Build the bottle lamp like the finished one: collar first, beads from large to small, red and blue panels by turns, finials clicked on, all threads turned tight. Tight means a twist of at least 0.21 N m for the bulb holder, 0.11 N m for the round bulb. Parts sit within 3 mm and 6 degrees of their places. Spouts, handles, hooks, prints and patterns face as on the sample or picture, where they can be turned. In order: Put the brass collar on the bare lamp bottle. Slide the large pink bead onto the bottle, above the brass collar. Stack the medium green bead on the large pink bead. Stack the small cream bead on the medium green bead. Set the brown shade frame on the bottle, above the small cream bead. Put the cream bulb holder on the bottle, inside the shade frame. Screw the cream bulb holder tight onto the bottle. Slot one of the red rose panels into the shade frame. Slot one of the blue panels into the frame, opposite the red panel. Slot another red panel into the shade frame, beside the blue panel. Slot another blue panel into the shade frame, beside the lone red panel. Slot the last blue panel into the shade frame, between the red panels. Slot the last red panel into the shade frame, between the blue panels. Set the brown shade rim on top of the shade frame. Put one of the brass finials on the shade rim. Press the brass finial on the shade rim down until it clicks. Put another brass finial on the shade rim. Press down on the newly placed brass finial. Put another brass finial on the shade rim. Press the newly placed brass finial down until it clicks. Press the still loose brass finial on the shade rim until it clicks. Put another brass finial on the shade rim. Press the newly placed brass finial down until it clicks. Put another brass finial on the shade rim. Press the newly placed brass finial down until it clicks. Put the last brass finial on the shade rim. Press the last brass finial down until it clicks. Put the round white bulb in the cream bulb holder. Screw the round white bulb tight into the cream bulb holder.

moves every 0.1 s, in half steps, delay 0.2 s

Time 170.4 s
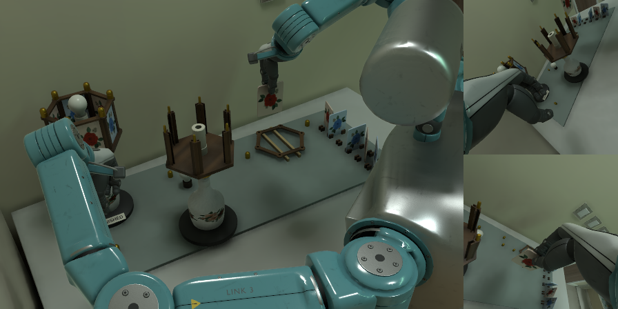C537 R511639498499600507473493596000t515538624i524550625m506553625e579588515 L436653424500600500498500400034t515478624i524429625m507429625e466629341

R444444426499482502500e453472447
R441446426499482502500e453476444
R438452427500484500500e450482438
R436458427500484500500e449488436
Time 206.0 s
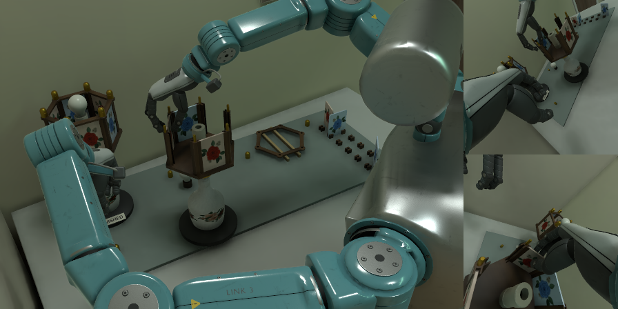C537 R459652481491600498401491508015t515532624i523562626m507562625e555600507 L436653424500600500498500400034t515478624i524429625m507429625e466629341

R500478500
R502456501
R509438505
R535436521
R562446538500502500500e562472532
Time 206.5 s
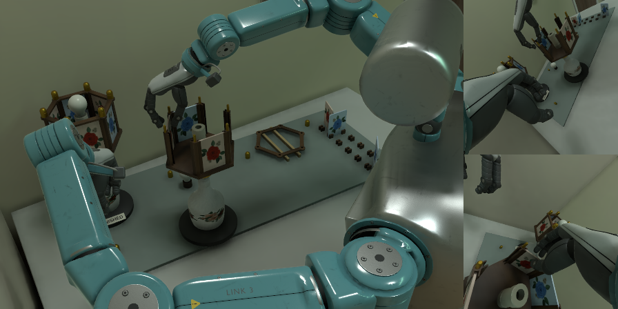C537 R459645481491600498401491508015t515532624i523562626m507562625e556598507 L436653424500600500498500400034t515478624i524429625m507429625e466629341

R586474547500504500500e581478546
R596500547e590490550
R599520547501502498500
R597526545500502497500
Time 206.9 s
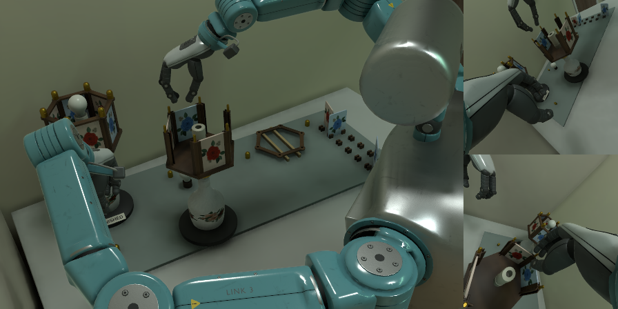C537 R473637488490599498401490510015t515532624i523562626m507562625e572593515 L436653424500600500498500400034t515478624i524429625m507429625e466629341

R597532543500504497500
R598534541
R598538538501504498500e596534531
R598540538e595540523
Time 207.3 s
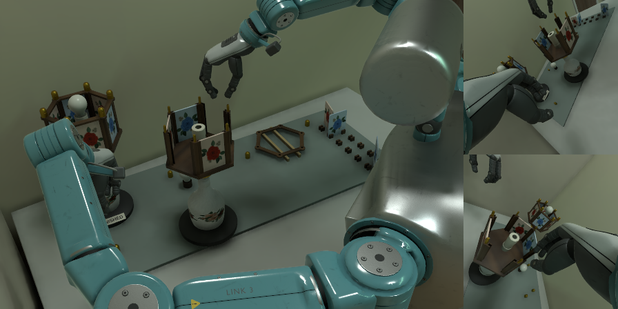C537 R496643499490600499401490512015t515532624i523562626m507562625e592599525 L436653424500600500498500400034t515478624i524429625m507429625e466629341

R596540537500502497500
R596542537500504497500
R595542536
R596544534501502498500
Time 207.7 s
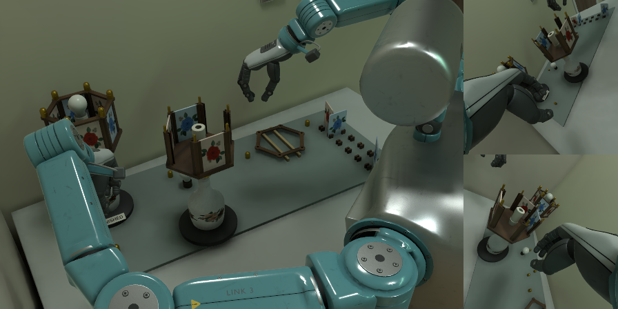C537 R517652506491600499401491514015t515532624i523562626m507562625e614610530 L436653424500600500498500400034t515478624i524429625m507429625e466629341

R595546536500502497500
R595546536501504496500
R593546534
R594548533501504498500
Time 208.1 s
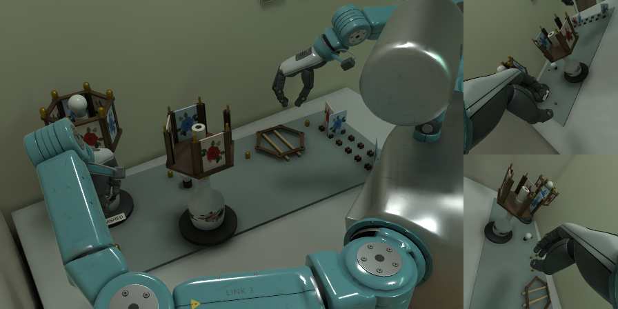C537 R537661514491600500402492516015t515532624i523562626m507562625e634630527 L436653424500600500498500400034t515478624i524429625m507429625e466629341

R594550533
R594550533501504498500
R593550534
R592552533500504497500
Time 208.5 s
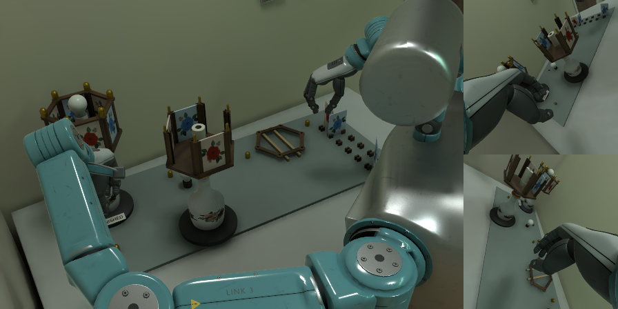C537 R554670520491600501402491518015t515532624i523562626m507562625e652651513 L436653424500600500498500400034t515478624i524429625m507429625e466629341

R590554535e546554411
R589558533501504498500e536548411
R584560533e528538417
R580564532501502498500e528512430
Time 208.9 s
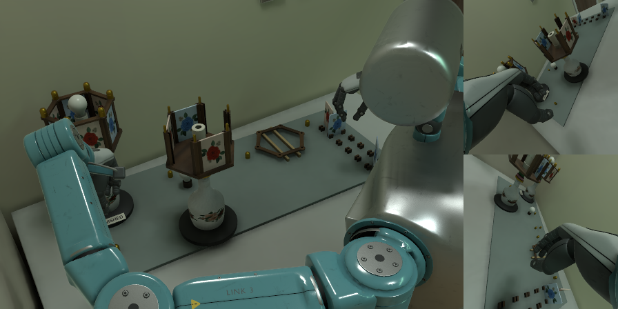C537 R574681527492600501402492520015t515532624i523562626m507562625e662664493 L436653424500600500498500400034t515478624i524429625m507429625e466629341

R564562526500502497500e532484448
R547556518e529466467
R527542511e521468484
R513528506e511482493
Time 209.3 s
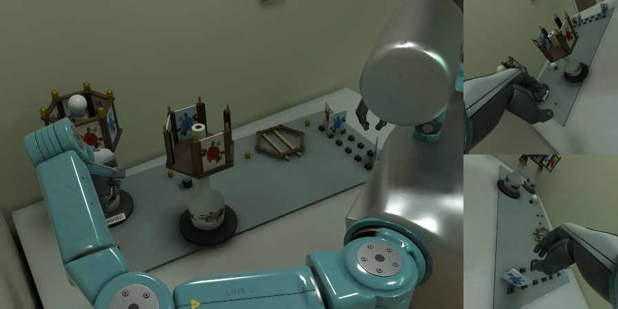C537 R590696533493600501403493522015t515532624i523562626m507562625e668662482 L436653424500600500498500400034t515478624i524429625m507429625e466629341

R503514503e507482501
Re506484502
Re506484502
Re505484504
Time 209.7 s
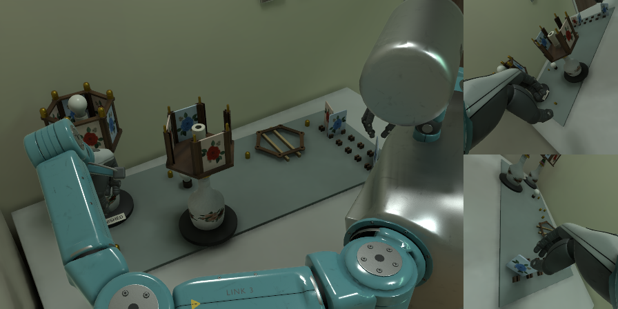C537 R592700534493600501403493522015t515532624i523562626m507562625e670658481 L436653424500600500498500400034t515478624i524429625m507429625e466629341

hold
hold
R500510500500498500500e502496501
R502520501502494501500e502488504
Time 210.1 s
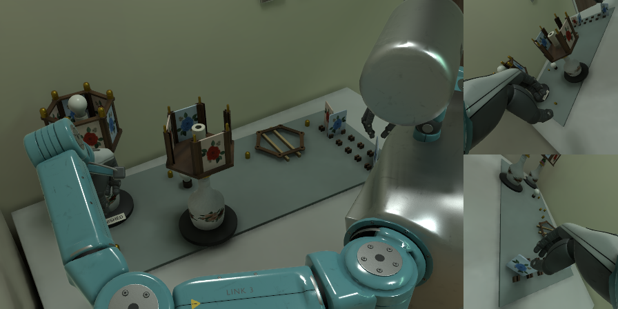C537 R592700534493600501403493522015t515532624i523562626m507562625e671656482 L436653424500600500498500400034t515478624i524429625m507429625e466629341

R502534501502492501500e504478508
R503542500500494500500e503476513
R503538500e501482511
R500528500e499492507
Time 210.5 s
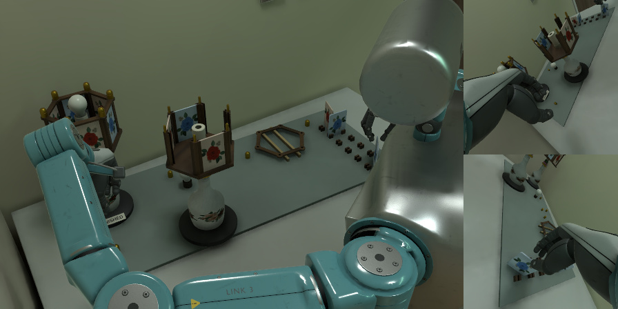C537 R592706534493600501402493518015t515532624i523562626m507562625e671653483 L437653423500600500498500400034t515478624i524429625m507429625e466629341

R500514500e500494503
hold
hold
hold
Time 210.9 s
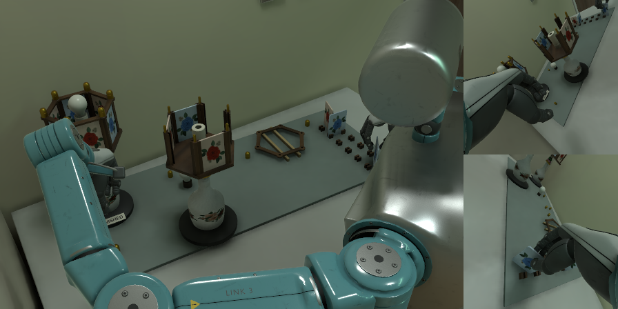C537 R592710534493600501402493518015t515532624i523562626m507562625e671651484 L436652424500600500498500400034t515478624i524429625m507429625e466628341

hold
hold
Rt500502500i500497500m500497500
Rt500504500i500495500m500495500
Rt500504500i500494500m500495500
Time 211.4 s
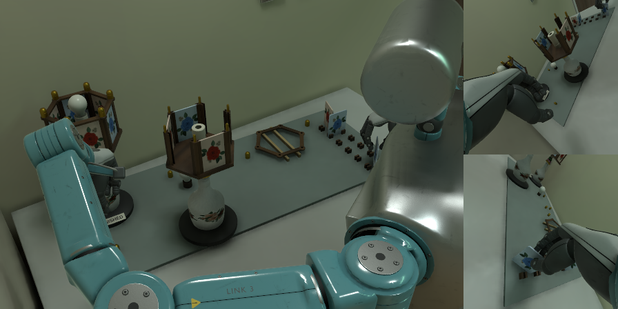C537 R592710534493600501402493518015t515532624i523562626m507562625e671651484 L436653424500600500498500400034t515478624i524429625m507429625e466628341

Rt500504500i500494500m500495500
Rt500504500i500494500m500495500
Ri500494500m500495500
Rt500504500m500496500
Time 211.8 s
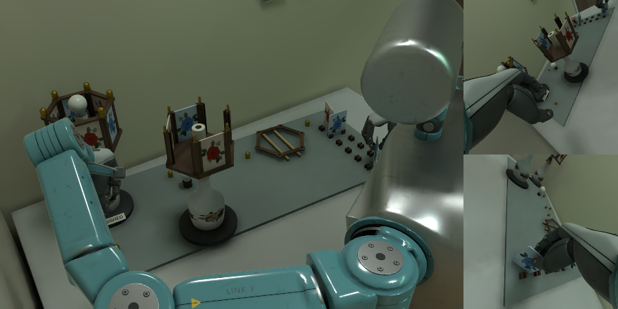C537 R592710534493600501402493518002t515537624i524554626m507555625e671651484 L436653424500600500498500400034t515478624i524429625m507429625e466628341

Rt500503499i499497499m499499499
Rt501508497i499496498m499498498
Rt501512495i499495497m499496497
Rt501511496m500495497
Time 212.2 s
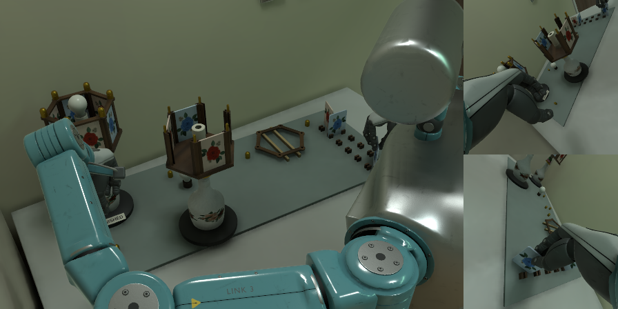C537 R592710534493600501402493518000t515538624i524552626m506553625e671651484 L436653424500600500498500400034t515478624i524429625m507429625e466628341

Ri498494498m500494498
R500496500
R500488500
R500476500
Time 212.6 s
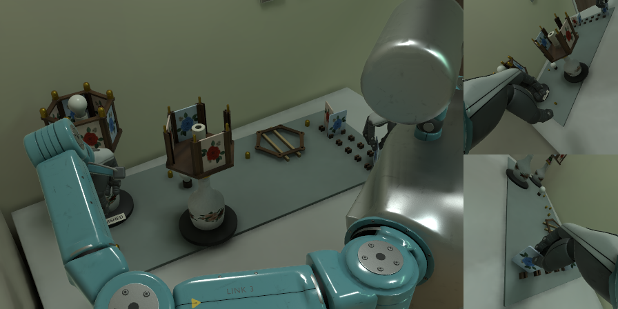C537 R592710534493600501402493518000t515539624i524552626m507553625e671651484 L436653424500600500498500400034t515478624i524429625m507429625e466628341

R500460500
R491444495
R476432488e500488510
R458424479500498500500e495486519 Le499502502
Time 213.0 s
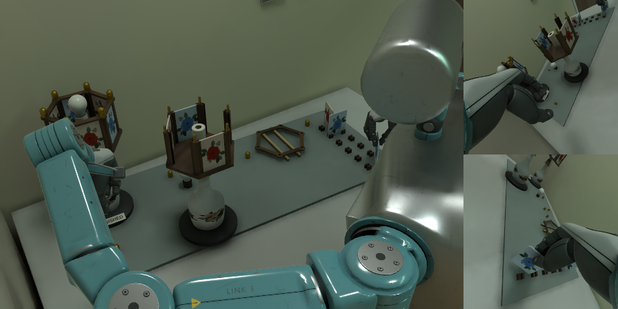C537 R591702533493600501402493518000t515539624i523552626m507552625e672648484 L436653424500600500498500400034t515478624i524429625m507429625e466628341

R443422469500496500500e489482532
R432422463500496500500e481482546
R426426461500496500500
R423430458500496500500
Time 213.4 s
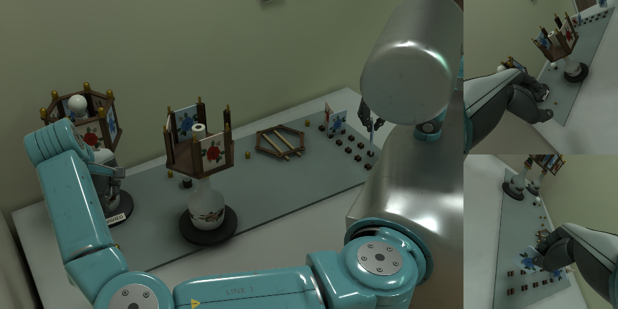C537 R580685528493600501402493516000t515539624i523552626m507552625e670645491 L436653424500600500498500400034t515478624i524429625m507429625e466629341

R422430457500496500500
R422432457499496502500
R422434457499496502500
R420434458
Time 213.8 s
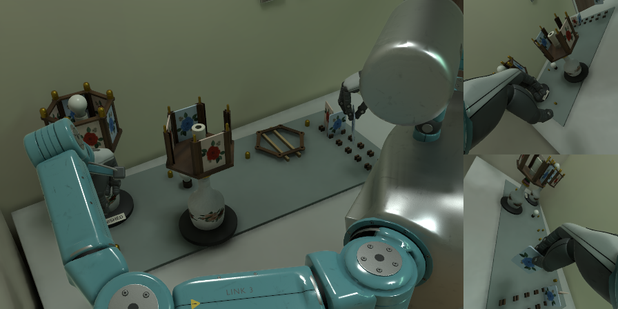C537 R566672520494600502401494513000t515539624i523552626m507552625e660639506 L436653424500600500498500400034t515478624i524429625m507429625e466629341

R420434456500496500500
R420434456
R419436457499496502500
R419438457499496502500
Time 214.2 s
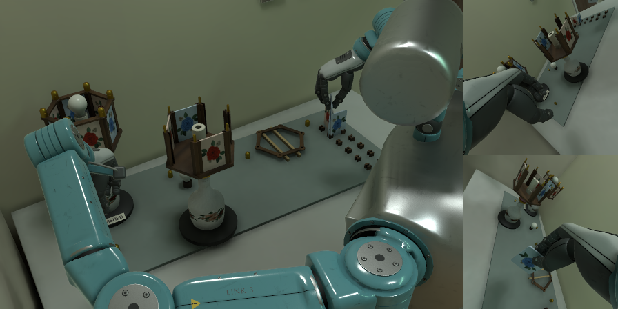C537 R549658511494600501401494510000t515539624i523552626m507552625e642632523 L436653424500600500498500400034t515478624i524429625m507429625e466629341

R419438457e389450536
R419438454500496500500e390442524
R419438454502496501500
R416440455502496501500
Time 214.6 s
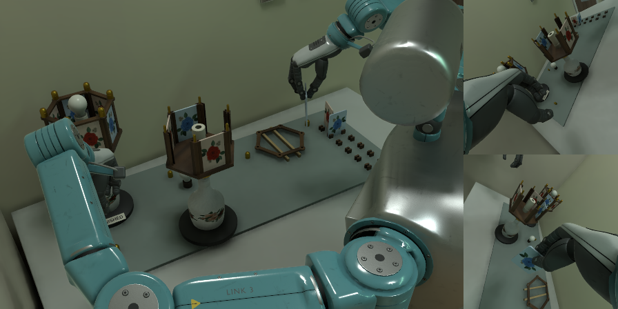C537 R530643501493600500401493508000t515539624i523552626m507552625e618621532 L436653424500600500498500400034t515478624i524429625m507429625e466629341

R416440455499496502500
R417442453499496502500
R417444453
R417452456502496501500
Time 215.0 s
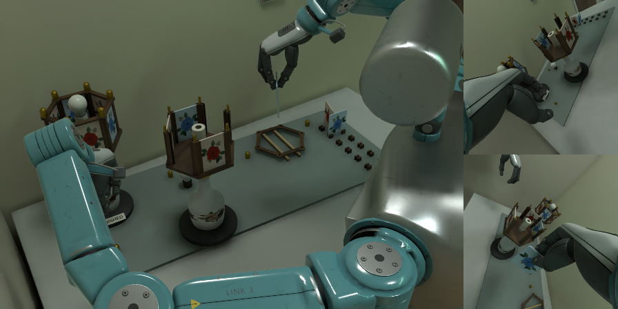C537 R515632492493600500400493505000t515539624i523552626m507552625e595610530 L436653424500600500498500400034t515478624i524429625m507429625e466629341

R420460458e421462464
R432476463e438472468
R449498471499498502500e455486476
R467514483
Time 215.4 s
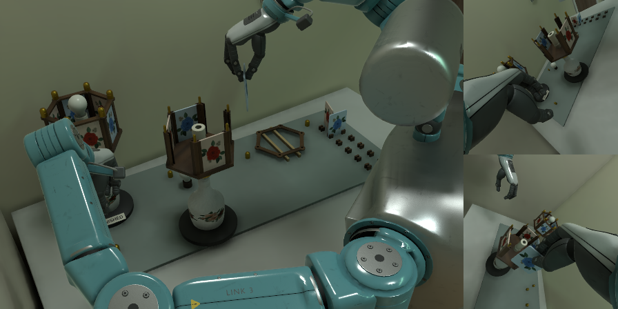C537 R497622483494600501400494503000t515539624i523552626m507552625e577602523 L436653424500600500498500400034t515478624i524429625m507429625e466629341

R485518493
R497514497
hold
hold
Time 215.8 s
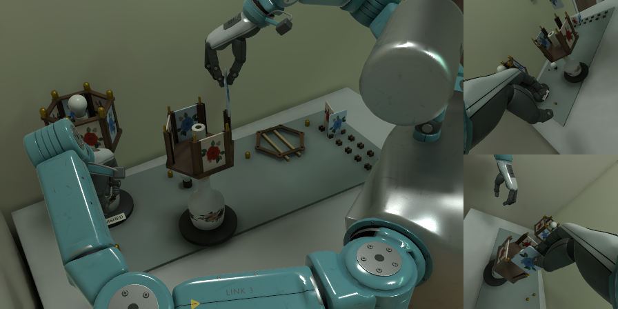C537 R491625480493600500400493502000t515539624i523552626m507552625e574603522 L436653424500600500498500400034t515478624i524429625m507429625e466629341

hold
hold
R500502500
hold
hold
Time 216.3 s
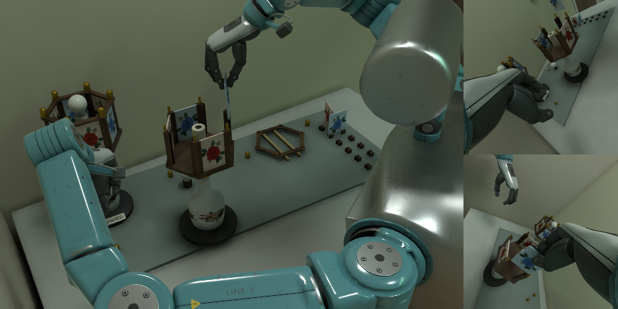C537 R492626480493600500400493502000t515539624i523552626m507552625e574603522 L436653424500600500498500400034t515478624i524429625m507429625e466629341

hold
R500508500502500501500
R499518502502500504500
R499524502502500504500
R499524502502500504500m499494497
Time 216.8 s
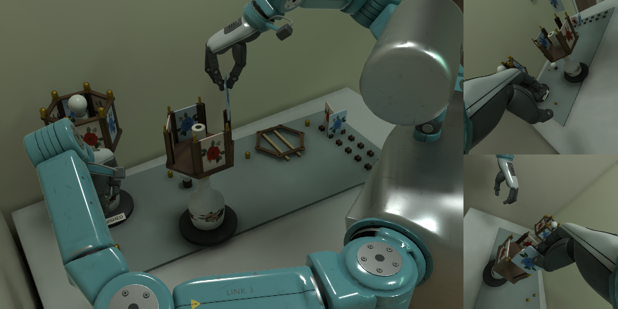C537 R491628480491600501400491502000t515539624i523552626m507552625e574604522 L436653424500600500498500400034t515478624i524429625m507429625e466629341

R498522499
R500516500
R500510500
hold
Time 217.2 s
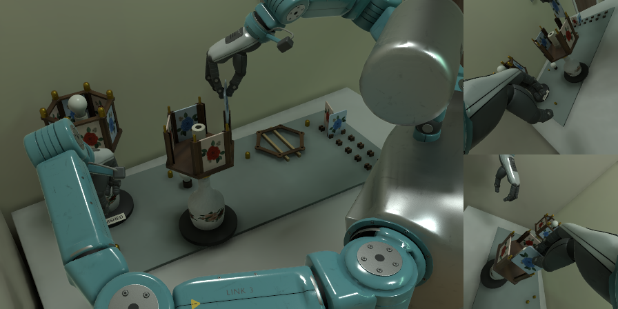C537 R491632480490599502401490502000t515539624i523552626m506552625e575606524 L436653424500600500498500400034t515478624i524429625m507429625e466629341

hold
hold
R501508498502502501500
R501518498
R503528500500500503500
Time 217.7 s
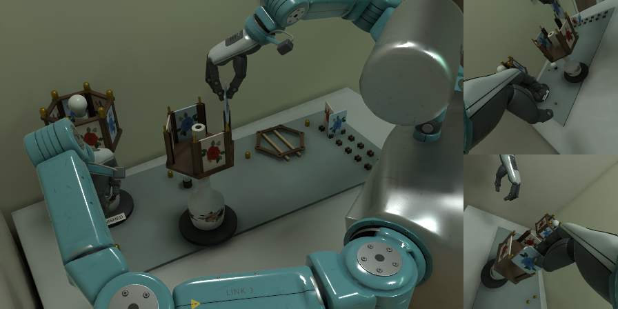C537 R491633480490599502401490503000t515539624i523552626m506552625e575607524 L436653424500600500498500400034t515478624i524429625m507429625e466629341

R503534500
R503542500502500501500
R500548500
R500554500
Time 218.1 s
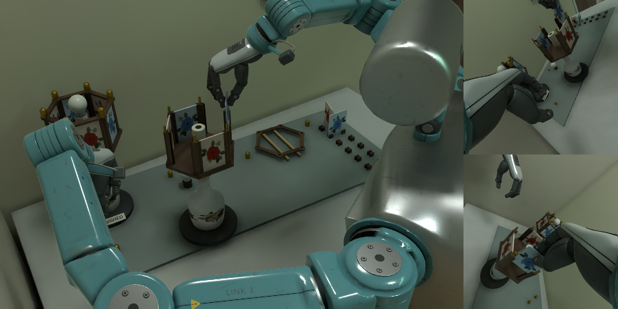C537 R491639480488599502401488503000t515539624i523552626m506552625e576610525 L436653424500600500498500400034t515478624i524429625m507429625e466629341

R500552500e504520508
R500542500e502512507
R500528500
R500514500
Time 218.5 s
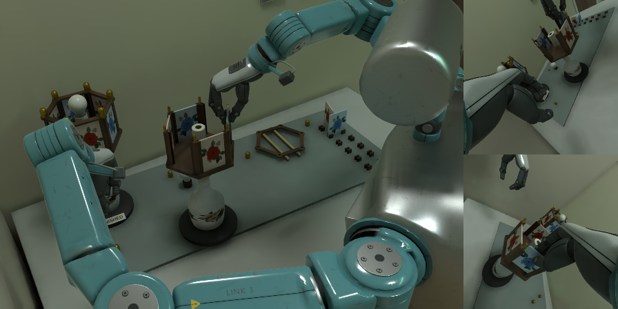C537 R491649480488599503401488503000t515539624i523552626m506552625e576614527 L436653424500600500498500400034t515478624i524429625m507429625e466629341

hold
hold
hold
Rt500505499i500497499m500497499
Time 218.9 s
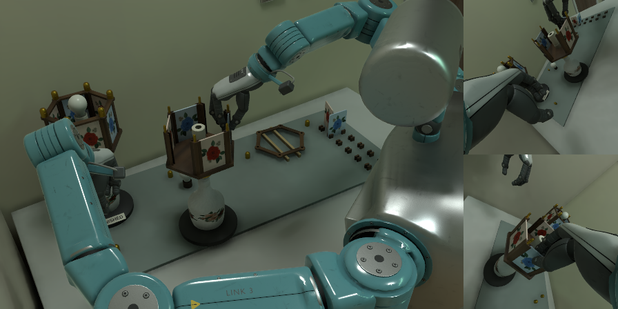C537 R491652480488599503401488503000t515539624i523552626m506552625e576615527 L436653424500600500498500400034t515478624i524429625m507429625e466629341

Rt501500500i500499500m500499500
Rt500499500i500501500m500501500
Rt500499500i499502500m500502500
Rt500498500i500503500m500503500
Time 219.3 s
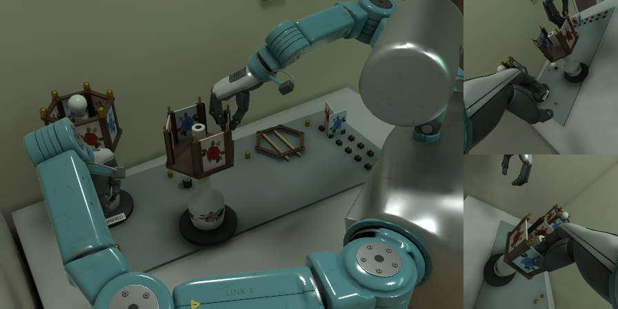C537 R491652480488599503401488503001t515537624i524553626m506553626e576615527 L436653424500600500498500400034t515478624i524429625m507429625e466629341

Rt500498500i500503500m500503500
Rt500494500i500508500m500507500
Rt500496500
Rt500498500
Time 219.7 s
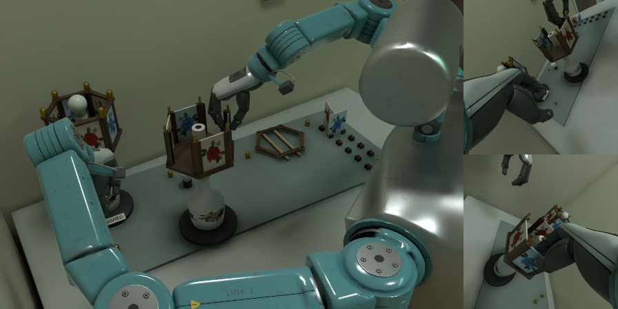C537 R491652480488599503401488503011t515533624i523559626m506559626e576615527 L436653424500600500498500400034t515478624i524429625m507429625e466629341

hold
hold
hold
hold
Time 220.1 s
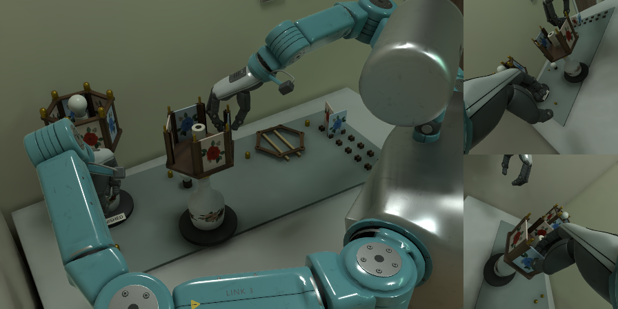C537 R491652480488599503401488503015t515532624i523562626m506561626e576615527 L436653424500600500498500400034t515478624i524429625m507429625e466629341

hold
hold
R500498500
R500492500
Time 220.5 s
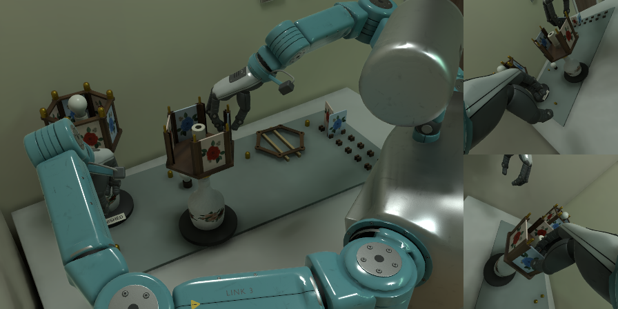C537 R491652480488599503401488503015t515532624i523562626m506562626e576615527 L436653424500600500498500400034t515478624i524429625m507429625e466629341

R500482500
R499464502498500499500
R499450502499500494500
R498446499497500487500
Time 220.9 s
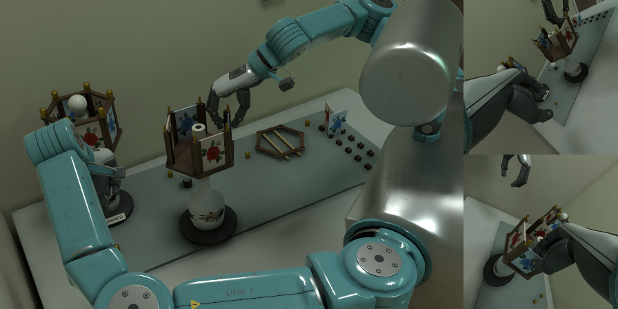C537 R491648480489599503401489503015t515532624i523562626m506562626e576613526 L436653424500600500498500400034t515478624i524429625m507429625e466629341

R498452499495500483500
R497464500496500486500
R497478500499498492500
hold
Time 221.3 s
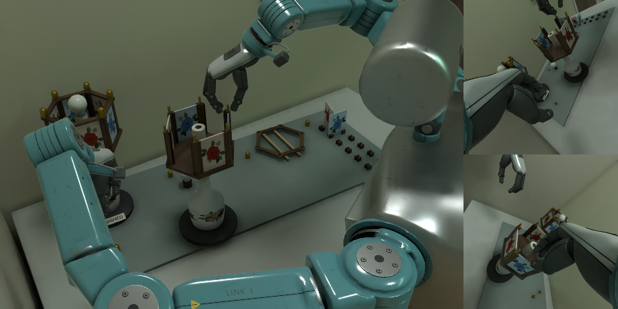C537 R491638480498600500400498503015t515532624i523562626m506562626e573608523 L436653424500600500498500400034t515478624i524429625m507429625e466629341

R501498498
hold
hold
hold
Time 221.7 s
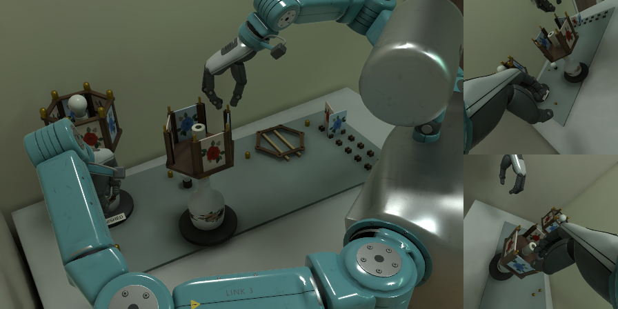C537 R491637480500600500400500502015t515532624i523562626m506562626e572608523 L436653424500600500498500400034t515478624i524429625m507429625e466629341

R500494500e494506501 L500494500e501506506
R501478498e483520499 L503478500e502514517
R501464498e475524495 L503462500e504512527
R502456501e472522490 L501456498e506506533
R499460502e474516487 L500460500e509498533
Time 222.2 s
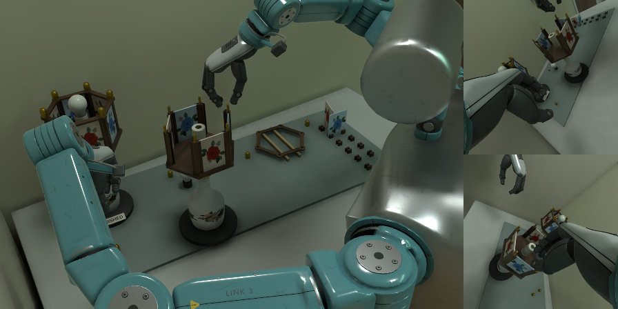C537 R492634480499600500400499502015t515532624i523562626m506562626e569610523 L437649424500600500498500400034t515478624i524429625m507429625e466631344

R499472502e476518485 L497472500e510500532
R497490500e477528487 L496490502e507510526
Re484522492 Le502512517
hold
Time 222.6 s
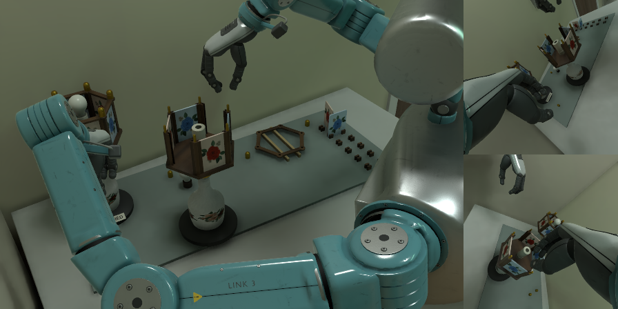C537 R492626480499600500400499502015t515532624i523562626m506562626e564615520 L437642423500600501498501400034t515478624i524429625m507429625e468631351

R500498500
R503498500500500500500
hold
R500494503 L500500500
